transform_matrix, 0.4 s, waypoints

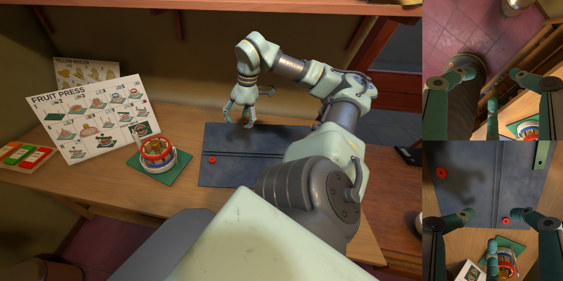R 303 -494 205, 0 -1 -100, -19 98 -1, 64, tips 0 -40 147, 35 20 147, -35 20 147. L 472 294 219, 0 0 -100, 98 18 0, 60, tips 0 38 147, 33 -19 147, -33 -19 146. Base. Head -49 46. Camera 77 -62 583, 45 -52 -72, -76 -65 0
right matrix: -0.982 -0.189 0.001 0.303 -0.189 0.982 -0.008 -0.494 0.001 -0.008 -1.000 0.205; gripper: 0.064; thumb: 0.000 -0.040 0.147; index: 0.035 0.020 0.147; middle: -0.035 0.020 0.147
left matrix: -0.182 0.983 0.002 0.472 0.983 0.182 0.003 0.294 0.002 0.003 -1.000 0.219; gripper: 0.060; thumb: 0.000 0.038 0.147; index: 0.033 -0.019 0.147; middle: -0.033 -0.019 0.146
base: 0.000 0.000 0.000
head: -0.857 0.803

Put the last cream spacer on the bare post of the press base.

right matrix: -0.964 -0.267 -0.005 0.179 -0.267 0.964 -0.002 -0.602 0.006 -0.001 -1.000 0.197; gripper: 0.063; thumb: 0.000 -0.039 0.147; middle: -0.035 0.019 0.147
left matrix: -0.182 0.983 0.002 0.472 0.983 0.182 0.002 0.294 0.001 0.002 -1.000 0.219; thumb: 0.000 0.039 0.147
